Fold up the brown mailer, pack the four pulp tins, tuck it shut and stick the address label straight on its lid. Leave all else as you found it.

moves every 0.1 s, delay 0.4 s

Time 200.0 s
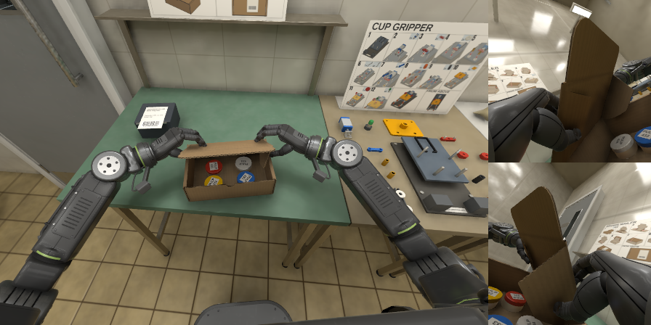C550 R514598347423561519450424541033t513516605i518563605m503561605r490557602l476559592e595608269 L472596343570562536453578458005t514469604i518448605m503454603r490454602l477452592e403608254

R500500499500500499500 L500501500t497491496i499509497m500503498
R500500500500497494500t501501500 L498500499499500503500t499497499i500503499m500501499
R500500501500493487500i500501500m500501500l500501500 L495499498498501506500t500501500i500499500m500499500r500499500l500499500
R501498501500490482500 L493499498496501510500t500501500i500498500m500498500r500498500l500498500
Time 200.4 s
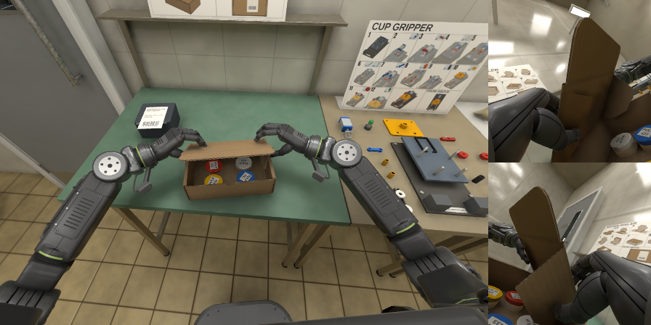C550 R514598347423561519450423540039t512513605i518564605m503565605r490565602l477567592e595608269 L472597343570562536453578459005t514469604i518448605m504454603r490454602l477452592e403608254

R502497500501488479500t501499500i500502500m500502500r500502500l500502500 L492498497494501513500i500500499m500499500r500499500l500499500
R502495500501488478500 L492497495492501516500t499501500i500501500r500498500l500498500
R501495500501488477500t501498500i500502500m500502500r500502500l500502500 L492495494491501518500t499502500i500499500m500498500r500497500l500497500
R501495500501488477500t500499500 L492494492489501520500t499510500i500493500m500489500r500488500l500491500
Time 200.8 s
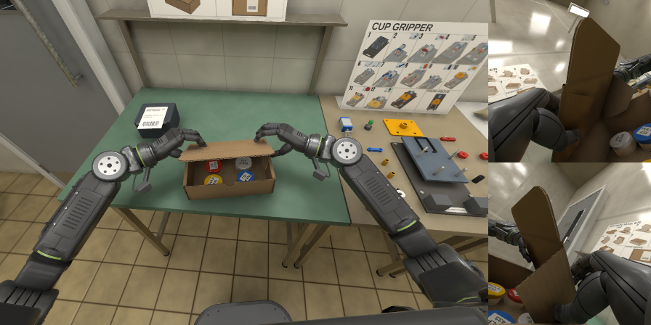C550 R514599347426564517445426539040t512513604i518564605m503565605r490565602l477567592e596607271 L472597343569563536451577458007t514470604i519447605m503453603r490453602l477452592e402607254

R501495499501488477500t499498500i499502500m500502500r500503500l500503500 L493494491489501522500t498506500i499498500m500493501r500492500l500491500
R500496498501488477500t499497500i499502500m500503500 L494493490489501522500t498510500i499494500m500489501r500490500l500491500
R500497496500487477500i500501500r500503500l500502500 L496493489489501523500i499497500m500496501r500495500l500493499
R499500495500487477500t500496500i500502500m500504500r500503500l500503500e495470528 L499494488489500523500t499511499i499491499m500492500r500491500l500490499
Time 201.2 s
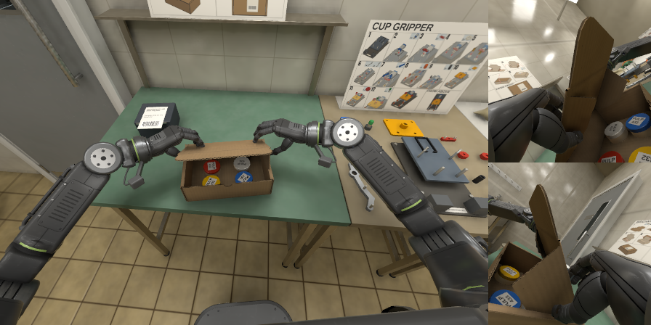C550 R515598347440580509425441530043t513512604i518567605m503567605r490567602l477569592e598599279 L469597342558576530440565454015t514473604i519442605m503450604r490451602l477450592e396600257

R499503494500487477500i501501500r500503500e497465527 L503495486489500523500t499506499i500497499m500497500r500496500l499495500
R499506494501488477500t500497500i501502500m500503500r500503500l500502500e499461525 L508497483489500522500t500509499i500494500m500493500r500492500l500492500
R498509493501488478500i501501500l500501500e496462524 L512499481489501521500t500502500l500495500e506478528
R497511493501489480500e493467521 L514501479490501520500t501506501i500492501m500490501r500490500l500491499e507476528
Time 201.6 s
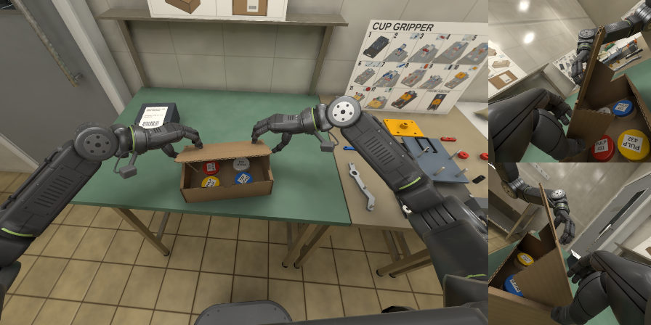C550 R516598347461592504410461518049t513509605i517572605m503570605r490570602l477572592e597591288 L467596339539590519426543448035t512484604i518435606m503439605r490440602l477439592e391591263

R496512494501490482500i502499500e491472519 L516503479491501519500t501501501i500497500m500495500r500495500l500495500e507474528
R496510496501492485500e490479516 L515506478492501516500t501506501i500493500m500491500r500492500l500493499e506477523
R497508497501494488500e490484513 L513507479494500513500t500508500i500492500m500490500r500491500l500493498e504480517
R498505498i501498501e493490508 L508506484496500508500t500507500i500494500l500494497e502486510
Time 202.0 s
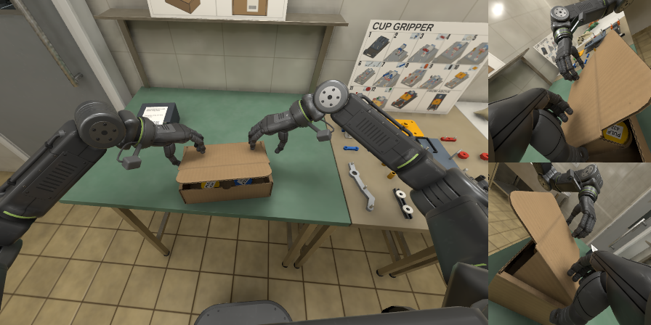C550 R516599345484599500401484505055t512506605i517575605m503573605r490573602l477575592e596580296 L468595334516598507419517444052t511495604i518428605m503433605r490432602l477430592e392585271

R499503498500498496500 L504503490m500495500r500495500
hold
hold
Ri501498500
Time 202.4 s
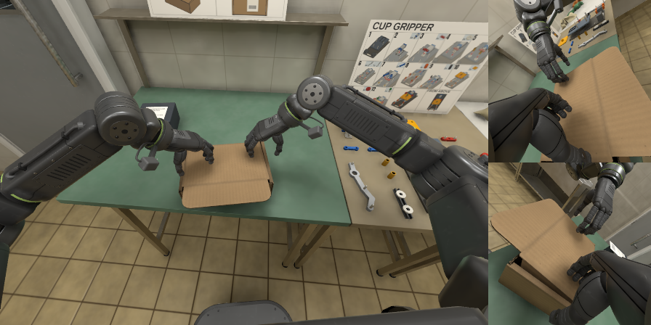C550 R515603344502600500400502495056t512506605i518574605m503573605r490573602l477575592e594572301 L472597327498600498417497444066t512500605i518420606m503423605r490423602l477422590e394577278

hold
Ri500498500 L500501499
R500502499m501500500 L500507499e498498499
R500503499e500497501 L500513499e496496498
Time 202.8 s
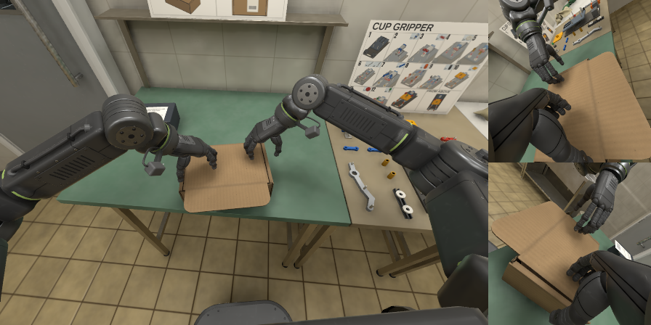C550 R515604344505600500400505494055t512506605i518574606m503573605r490573602l477575592e593571302 L473598325494600496417493445073t512504605i518418606m503418605r490418602l477418588e394575279

L500517499e495495497
L500516500e496495498
R500502503 L500512503e498495500
R500502509i500499499e495495505 L499506508e501494503
R499502516e491490508 L498503515e503495506
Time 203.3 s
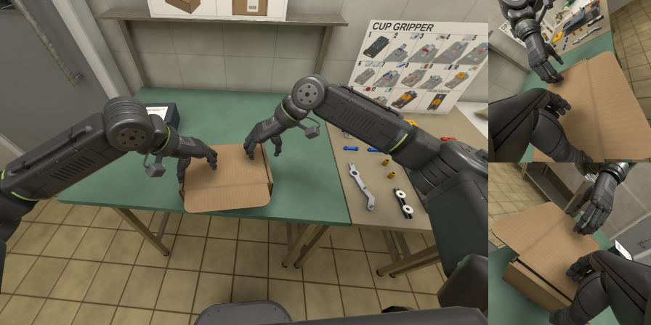C550 R515604344505600500400505494055t512506605i518573606m503573605r490573602l477575592e593570302 L473600325494600496417493445073t512504605i518418606m503418605r490418602l477418588e393575279

R498502523e488486511 L497503523
R497502526m499501500e486488511 L497503526
R497502525i499501501e485489511 L497502525
R498501518m498502501e489491508 L498501518m498497501
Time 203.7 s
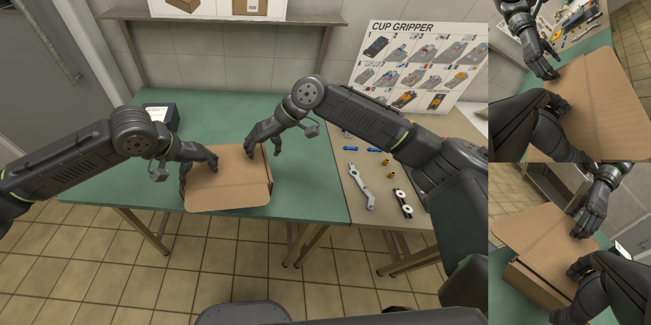C550 R515604345505600500400505493055t512506605i519573605m504573605r490573602l477575592e593569303 L473603326494600497417493445073t512504605i518418606m504419605r490418602l477418588e392573279

R499501511i499502501e493494505 L498498509m498496501
Re497498502 L495489496
L493480487500499501500e489481495
L494480486e489480495
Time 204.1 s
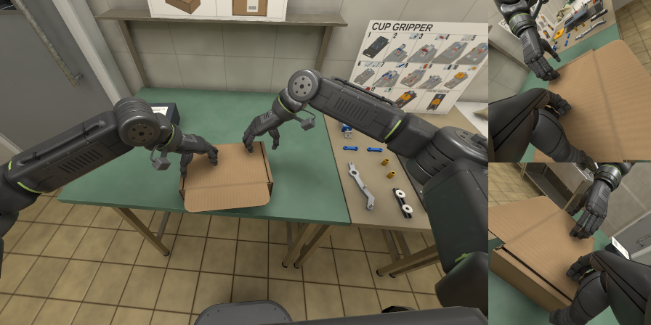C550 R514604352505600500400505493054t512506605i518572605m504572604r490573602l477575592e589565307 L472603333495600496417494445072t512504605i518418606m504420605r490418602l477418588e394572282

Lm501501500
L498495495499499500500
L500498498
hold
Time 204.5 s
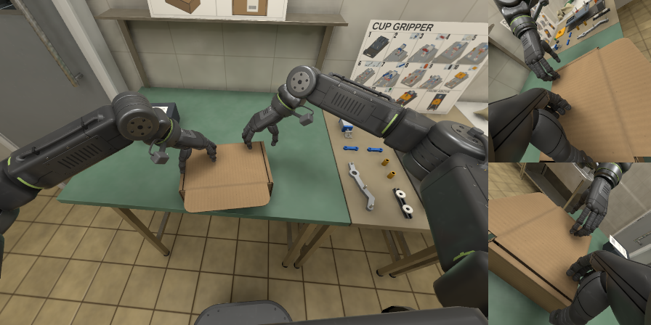C550 R514604354505600500400505493055t512506605i518573606m503574605r490573602l477575592e588564307 L471600333494600496417493444074t512504605i518418606m503416606r490418602l477418588e393568281

hold
Ri499500499
R501502502 B498500501
R503502505 B495500503
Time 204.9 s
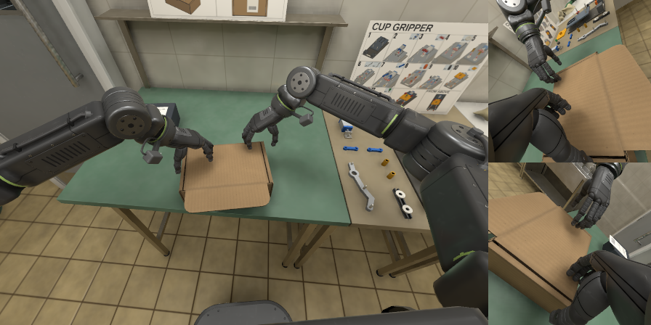C550 R514604354505600500400505493055t512506605i518573606m503574605r490573602l477575592e588564307 L470598331494600496418493444074t512504605i518418606m504417606r490418602l477418588e392567280

R506501508500502500500m500500501 B492500505
R508501511 B489500507
R509501514500502500500i500500501m500501501 B487500509
R510501515500502499500i501500501 B486500509
R510501515500502499500m501502501 B486500509
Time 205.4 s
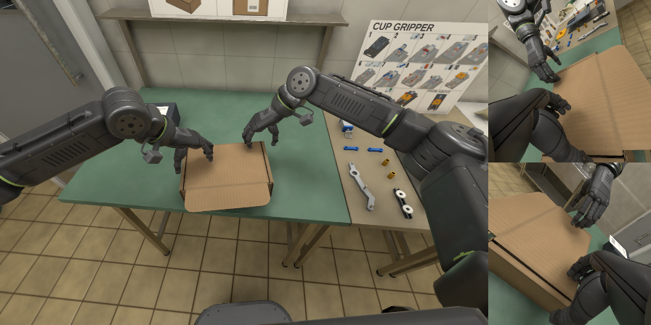C550 R514604354505600500400505493055t512506605i517573605m503573605r490573602l477575592e588564307 L470598331494600496418493444074t512504605i518418606m504417606r490418602l477418588e392566280

R509502514500502499500 B487500508
R508502512500502500500 B489500507
R506502509m501503501 B493500505
R504502505 B496500503
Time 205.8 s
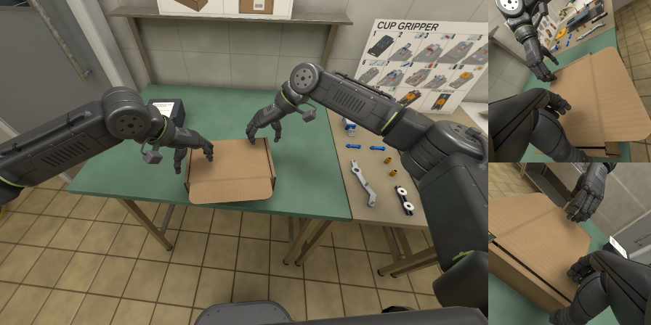C550 R517604359504600500400504495055t512506605i517573605m503572605r490573602l477575592e587564307 L470598331494600496418493444074t512504605i518418606m504417606r490418602l477418588e392566280

R502502503
Ri500499499
hold
hold
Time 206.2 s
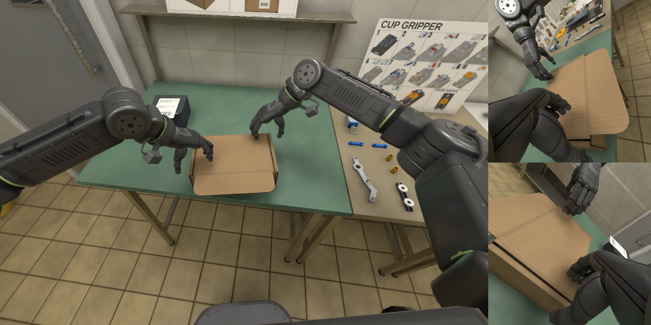C550 R519604363505600500400505498055t512506605i518574606m503572605r490573602l477575592e586564309 L470598331494600496418493443074t512504605i518418606m504417606r490418602l477418588e392567281

R500502500501501499500m499502500
Ri500501501
Rm498502500
hold
hold
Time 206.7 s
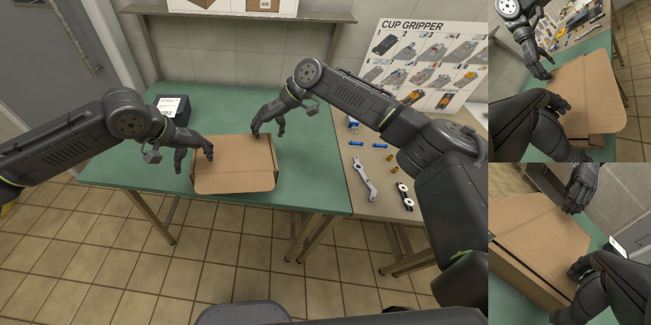C550 R520604364504600500400504498055t512506605i518572605m505573605r490573602l477575592e586564308 L470598331494600496418493444074t512504605i518418606m504417606r490418602l477418588e392567280

R499500490500500500500i499500500e506496498 L514500498500493496500t500501500i500498500m500499500r500498500l500498500
R498501481e513493495 L529501497500487492500t500503500i500496500m500497500r500496500l500497499
R497502473 L541501495501482488500
R498502469i500501500m500500501 L546501494501479487500t500503500m500497500r500497500l500498499
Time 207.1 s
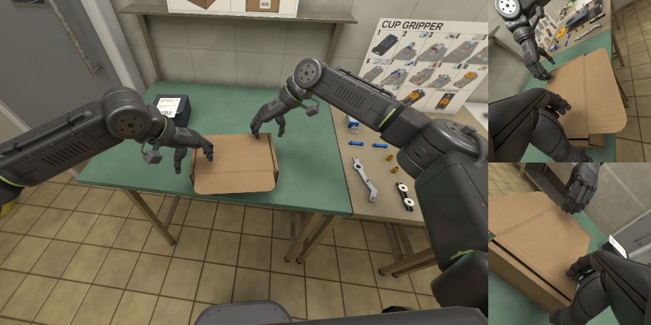C550 R520604364505600500400505498056t512506605i518573606m503574605r490573602l477575592e586563308 L470598331494600496418493443074t512504605i518418606m504417606r490418602l477418588e392567280

R498503467m501500501 L547501493501479487500t501502499i500498499m500497499r500497500
R497504469499499499500i501501500m501499501 L548501494501478486500t501503499i500498499m500497499r500497500l500498499
R498504476 L548501494501478486500i500497499m500497500r500497500
L545502495502479486500
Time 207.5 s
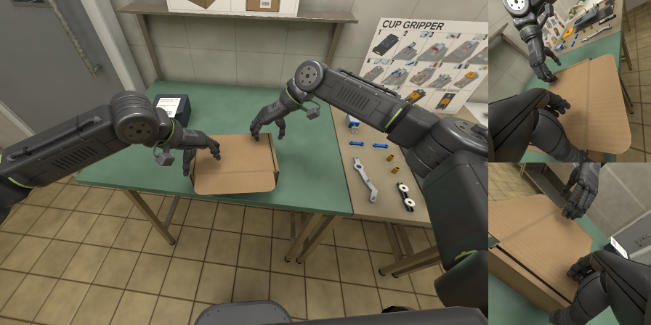C550 R519604360505600501400505498056t512506605i517573605m502575605r490573602l477575592e589562307 L477598330501600495424498435079t512507604i518414605m504415606r490415602l477415587e394568282

Ri502500500m502500501 L531506495505485484500
Rm502501501 L515511497509490483500
Ri502499500 L502515498512495481500
Rm502501501 L496516499514498481500
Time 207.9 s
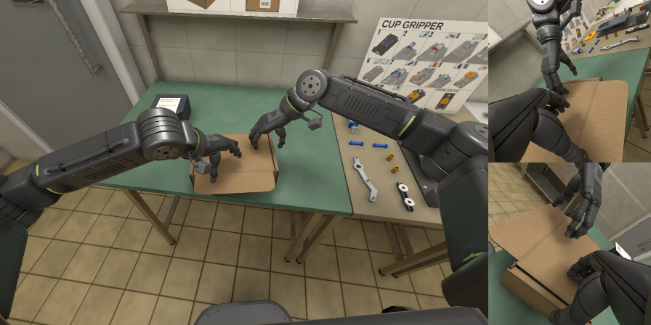C550 R519604352505600501400505498055t512506605i517574605m502573605r490573602l477575592e594562304 L492599329516599498442508419081t513509603i518412604m504412605r490411602l477413586e401575287

Rm503501501 L495518500515501481500
Ri500499500 L496518500515502483500t499500500
L497510492515503488500
L499502482514503493500
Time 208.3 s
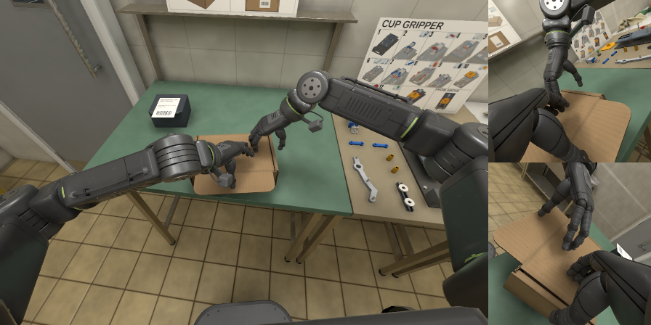C550 R518604350504600501400504498055t512506605i518574605m502573605r490573602l477575592e595562303 L500601329532594508456523413081t513510603i518411604m504411606r490410602l477413586e404583284

L501497473514503497500
Rm501502501 L502499469513503498500t498499500e493512476
L502503477509503498500t498500500e495508481
R499502499500500500500t500497500i500502501m501505501r500503500l500502499 L501506488504503498500e496504488
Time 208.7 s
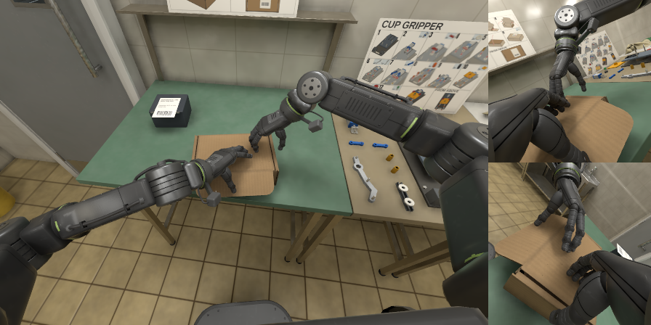C550 R518604350504600501400504498055t512506605i518573605m504572605r490573602l477575592e595562304 L499605329549584522461543419081t514512603i518411604m504411606r490410602l477413586e399592274

R496491501500500504500 L500505497501502498500
R492480505500500509500m501506501
R483475514500500512500t500497500i500504500m500507500r500502500l500504499 Lt501500500
R475477522500500513500t500497500i500504499m499504499r500503500l499506498
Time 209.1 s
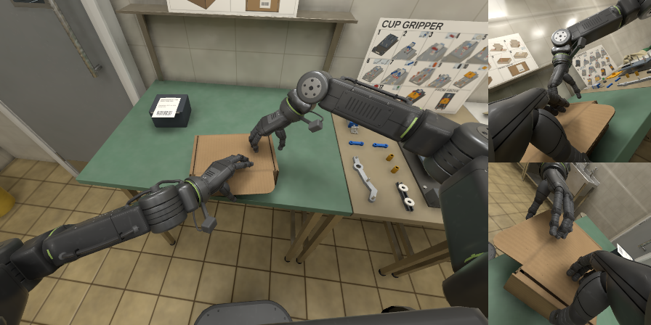C550 R518604350504600500400504498055t512506605i518573605m504573605r490573602l477575592e595562304 L500605321552579531460555427081t513510603i518411604m504411606r490410602l477413586e397596266

R466485530500500513500m499501499
R461491537500501512500t500497500i500503500m499500500r500503500l499505498 L500498499499500500500
R457495540500501512500m499500500e449504521 L499488497493500500500
R457498541500501511500t500498500m499501500r500502500l500502499 L499477495487500499500
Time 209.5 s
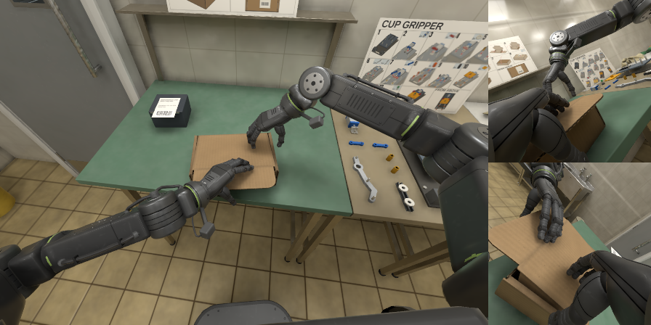C550 R515599352496600500400496498063t512502605i518577606m505579606r490577602l477575592e592562305 L500606320554578531460556428081t512510603i518411604m504411606r490410602l477413586e396596264

R462506537501501510500 L498468496482500499500
R469516531501501508500 L499465499480500499500
R480529521 L499464504479500499500
R490538511 L500464507479500499500
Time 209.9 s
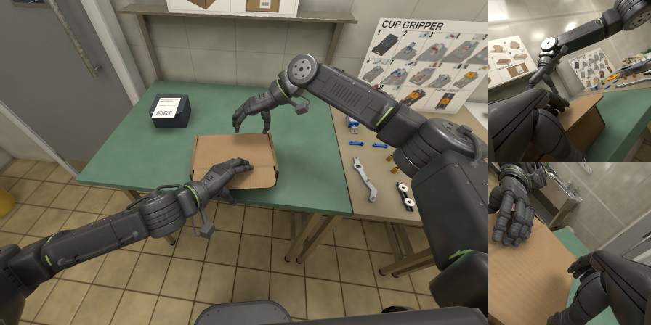C550 R505596362484599499401484498069t512499605i518580606m504580605r490580602l476580590e582564310 L500606320554579530460555427081t513510603i518411604m504410606r490410602l477413586e396596264

R497537497 L500464511479500499500
R501528486 L500465514479500499500
R502517484501501500500 L500465516479500499500
L500467517480500499500
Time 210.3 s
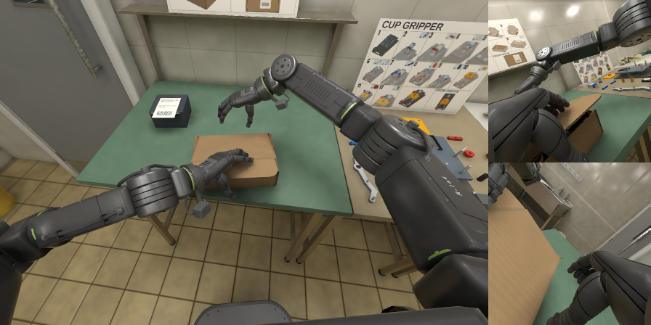C550 R494600373475597499403475499070t512498605i518580606m503581605r490581602l477580590e566566314 L499596320555582514461540417081t513510603i518411604m504411606r490410602l477413586e396587272

L500475512485501499500e506478517
hold
hold
hold
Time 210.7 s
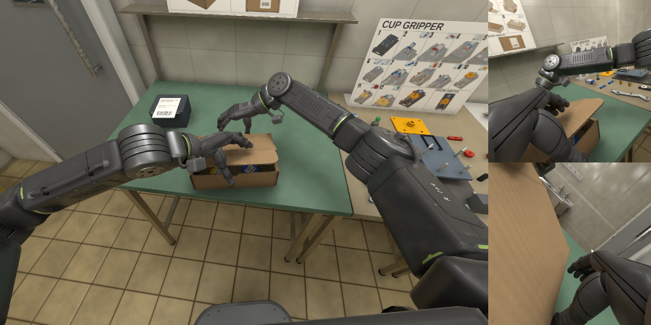C550 R493610371474597500403474499070t512498605i518580606m503581605r490581602l477580590e567572312 L499585323556583495462520410081t513510603i518411604m504411606r490410602l477413586e397578281

Rt501499500
hold
hold
hold
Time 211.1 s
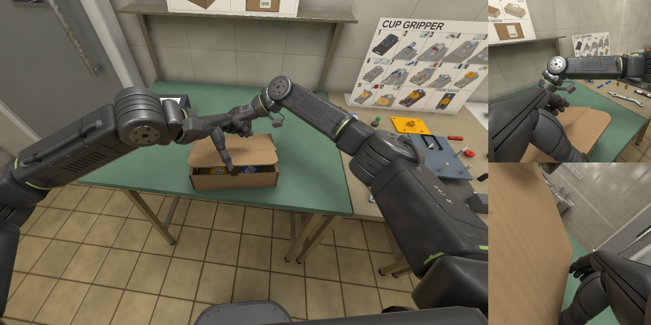C550 R493611370474597500403474500070t512498605i518580606m503581605r490581602l477580590e568572311 L499579326557581483461508408081t513510603i518411604m504411606r490410602l477413586e399572285

R500499498 L501500499
hold
hold
R500499498t501501500
Rt502501500
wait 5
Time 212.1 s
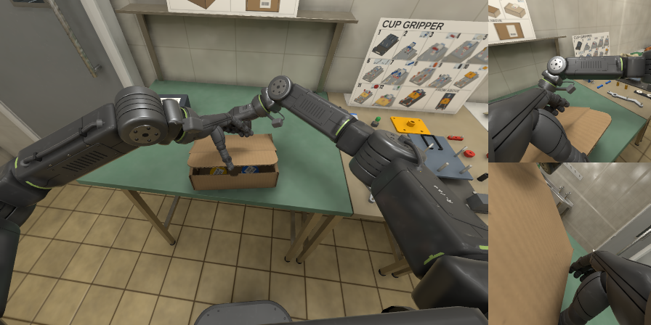C550 R493610370474597500403474499070t512498604i518580606m503581605r490581602l477580590e568573311 L499579326557581483461508408081t513510603i518411604m504411606r490410602l477413586e399572285

hold
hold
Rt501500500
Rt500499500
hold
hold
hold
Rt500501500
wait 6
Rt500500501
hold
hold
hold
Rt501501500
hold
Rt501501499
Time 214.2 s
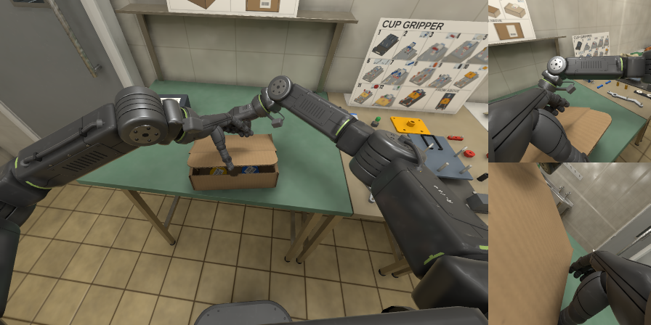C550 R493610370474597500403474499071t512497605i518580606m503581605r490581602l477581590e568573311 L499579326557581483461508408081t513510603i518411604m504411606r490410602l477413586e399572285

Rt501500499
hold
hold
Rt500499500
Rt500499500
hold
Rt500499500
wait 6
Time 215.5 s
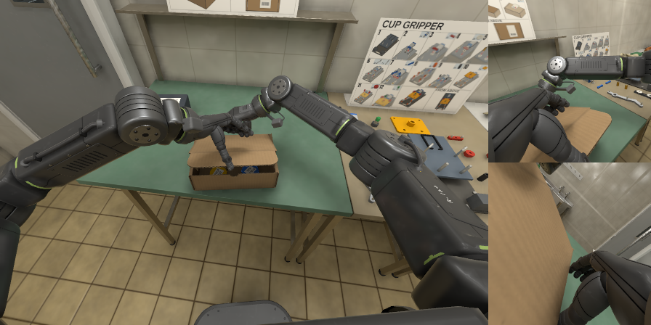C550 R493610370474597500403474499071t513498604i518580606m503581605r490581602l477581590e568573311 L499579326557581483461508408081t513510603i518411604m504411606r490410602l477413586e399572285

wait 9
L500510496506500500500
L500521495512501500500
L499530495518501500500
L499532498521501500500
L499528502522500499500
L499523505523499498500
L499517506523498498500
Rt502501500i501501499 L498512508523497500500t496496501
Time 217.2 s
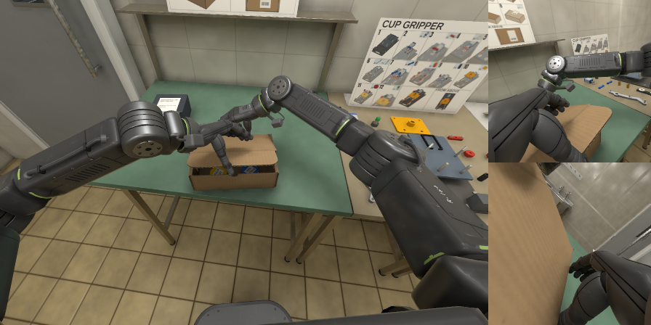C550 R493610370474597500403474499071t513498604i518580606m503581605r490581602l477581590e568573311 L499585326557582493460520410081t513510603i518411604m504411606r490410602l477413586e397577281

Rt504501501 L498509511518493503500t494494502
L498507513513488506500t492491503
Rt506501501 L498506516508484508500t490490503
Rt507501501 L498506516505481510500t491488503
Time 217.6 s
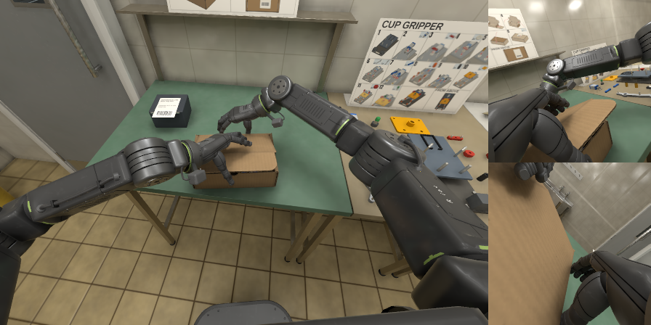C550 R493610370474597500403474500071t510497604i516580606m503581605r490581602l477581590e568572312 L499592328558581511462539416081t517515602i518411604m504411606r490410602l477413586e396584276

Rt507502501i503502500 L498506516503481512500t493489503
Ri504502500 L499507516501481515500
Rt508502500 L500507516499482516500t496491502m499502500e530502525
Ri504501500 L501508516498483517500t498490503i499504502e530495529
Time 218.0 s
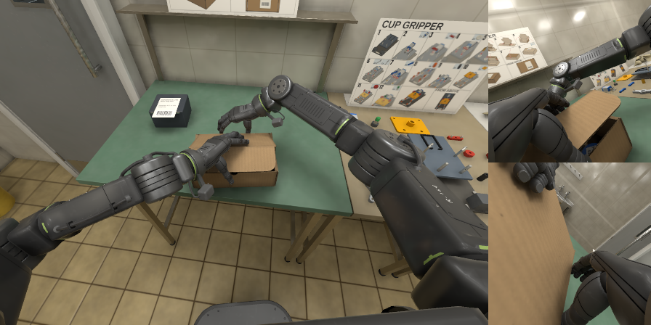C550 R493610371474597500403474500071t509497604i516580605m503581605r490581602l477581590e568572312 L498594331552580530468551420081t515515602i518411604m504410606r490410602l477413586e399591273

L502507514497486515500t499490503i499506503m499504501e521477534
R500499497t507501500 L505505512497490513500t501490503i499507503m499505501e511453541
Ri502501500 L510504508497494511500t501490503i499507503e507412552
L501504510497493511500t502490503i500508503m500505501e505385550
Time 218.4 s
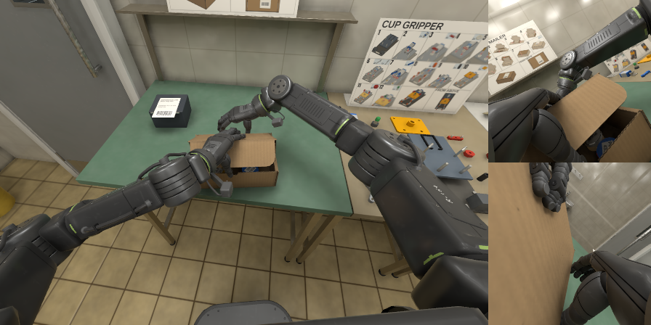C550 R493610370474597500403474499071t511498605i517581605m503581605r490581602l477581590e568572312 L496596336533585541477549416081t509512602i518407603m504407605r490409602l477413586e407594278

Rt506501501i498500500 L494504510497493509500t502491503i500509503e507400536
L489504510t501490503i501509503
Ri498499500 L491502506t501491502i500509503
hold
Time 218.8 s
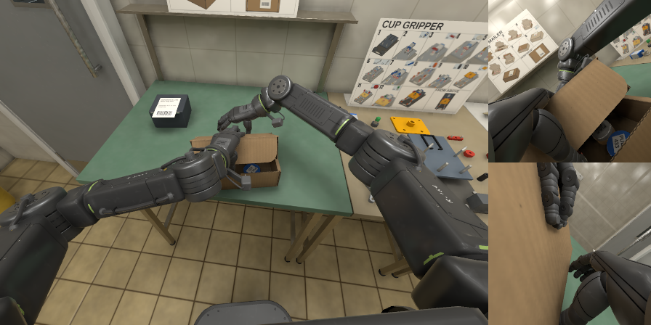C550 R493610370474597500403474499071t513498604i520581605m503581605r490581602l477581590e568572312 L498597340517589543481546413081t509511603i517407603m503409605r490410602l477413586e412583290

L497502501498499501500t501494501
hold
Rt505501500 Lt501496501m500501500
Lt501497501i499508502
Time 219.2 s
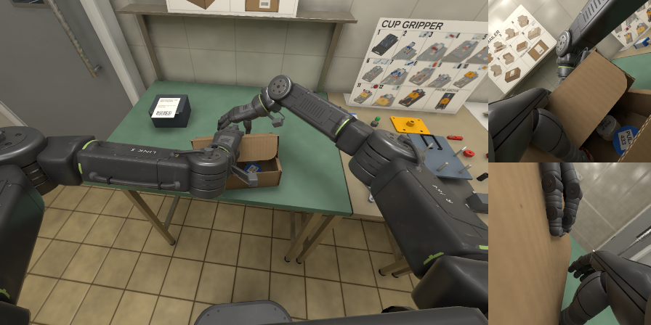C550 R493610370474597500403474499071t513498605i518582605m503581605r490581602l477581590e567572312 L496598342508590543483544412081t512508604i518410604m503411605r490410602l477413586e413559299

hold
Rt504500500
Li499507502m500500501
hold
Lt500496501m500499500
L499501501
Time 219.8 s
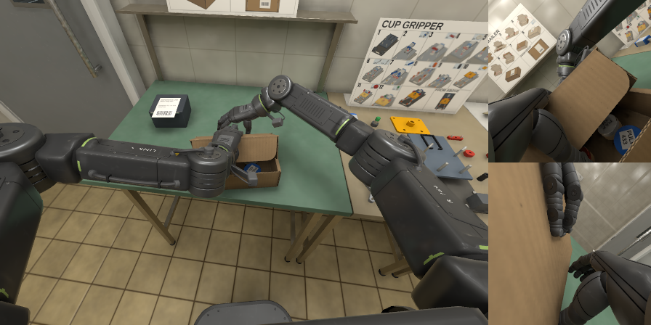C550 R493610370474597500403474499070t513498605i518581605m503581605r490581602l477581590e568572312 L496598342507590543483543412081t513508604i518411604m503412605r490410602l477413586e413558299

hold
Rt503500500 Lt500496500
Lt500497500
Lt500498500i498508502
Li498509502
hold
Li499510502
Li499510503
